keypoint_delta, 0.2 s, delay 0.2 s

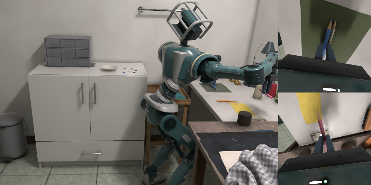R 748 483 1379, 0 100 1, 100 0 5, 12. L 613 631 1933, 0 100 -1, 100 0 7, 12. Base. Camera 1416, 1 35 94, 100 -4 0

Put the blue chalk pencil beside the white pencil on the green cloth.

R500500500504500500495500499 L500500500515500501485500499 B500500500
